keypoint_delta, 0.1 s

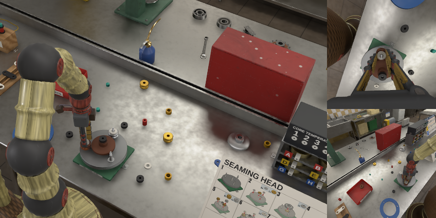R -232 1362 1089, 0 100 0, 0 0 100, 27. Base. Camera 1467, 4 73 68, 100 -5 0

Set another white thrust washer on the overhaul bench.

R499480501501500508501500491 B500500500
